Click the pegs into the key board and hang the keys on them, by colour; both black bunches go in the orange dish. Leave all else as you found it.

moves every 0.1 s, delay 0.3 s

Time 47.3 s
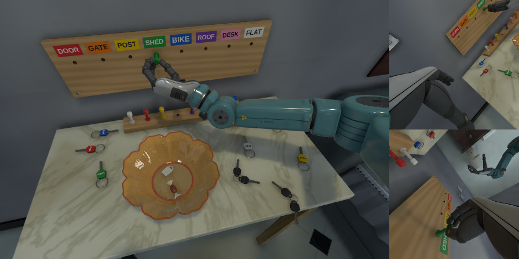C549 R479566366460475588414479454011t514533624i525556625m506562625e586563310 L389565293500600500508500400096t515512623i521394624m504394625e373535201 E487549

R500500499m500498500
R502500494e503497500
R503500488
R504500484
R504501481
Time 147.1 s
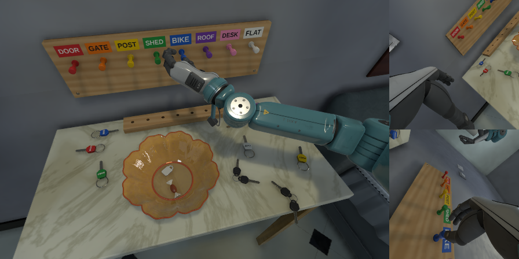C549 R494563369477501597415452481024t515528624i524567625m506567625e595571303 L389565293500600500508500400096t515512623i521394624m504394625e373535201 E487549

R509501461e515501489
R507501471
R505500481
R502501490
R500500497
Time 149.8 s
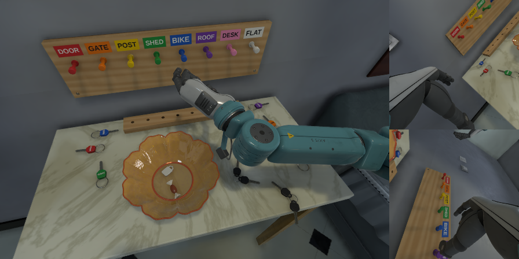C549 R508568350498525597415449511042t516509618i516588623m506544574e603571298 L389565293500600499508500400096t515512623i521394624m504394625e373535201 E487549

R539525519485512501500t501504499i501497498
R540526520485512501500t500503499i500496499e515490493
R540528521486513501500t500501499i500498499m500500499e513490494
R540528522486513501500i500498500m501500500
R540528523485512502500i500499500m501500500
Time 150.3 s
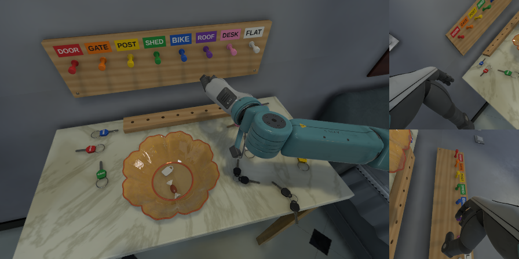C549 R525580358517548586421454541024t516519607i516573608m506544574e609569295 L389565293500600500508500400096t515512623i521394624m504394625e373535201 E487549

R539528524485512502500t500502499i500497499m500500498
R537528525485513501500t500501500i500499500m499500500
R535526525486513501500t500501500i500498499m499500499
R532525525486512501500i500502501m500500501
R527523525485512501500m500500501
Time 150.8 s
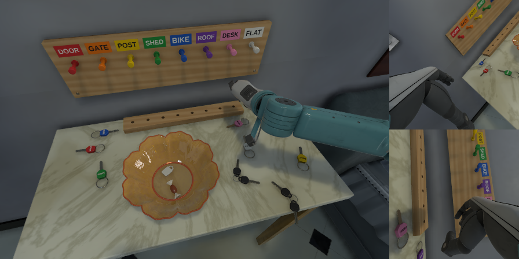C549 R549598370534571562437469571021t516521606i517570607m507544573e614565293 L389565293500600500508500400096t515512623i521394624m504394625e373535201 E487549

R522521526485513501500
R517518525486513502500e478498519
R512515523487512502500
R506510518491508501500
R501506512495504500500
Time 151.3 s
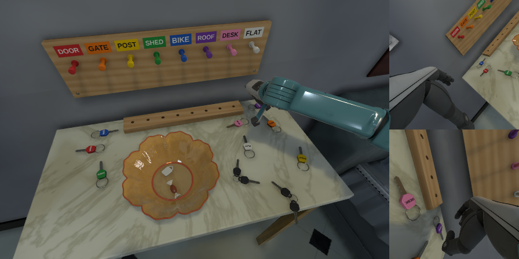C549 R564611383544585531457490589021t516522606i517572608m506544574e606565299 L389565293500600499508500400096t515512623i521394624m504394625e373535201 E487549

R500503506
hold
hold
R500500500
hold
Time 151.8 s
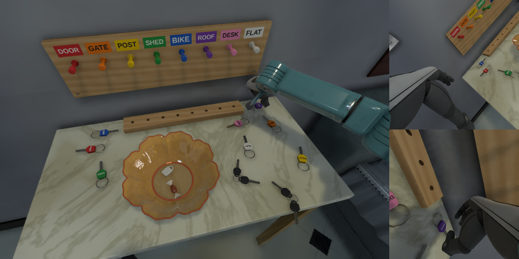C549 R566615389545588516466500594021t516522606i517572608m506544574e599565304 L389565293500600499508500400096t515512623i521394624m504394625e373535201 E487549

hold
R505510502
R509520503
R508523503
R506520503
R504515502
R502510500
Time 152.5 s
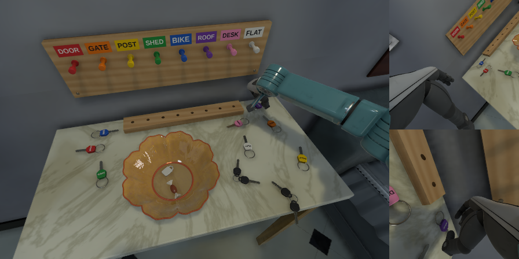C549 R569621390545588516466500594021t516522606i517572608m506544574e599567303 L389565293500600499508500400096t515512623i521394624m504394625e373535201 E487549

R500505500
hold
hold
R500501499t501502500i500497500
Rt501504500i501495500
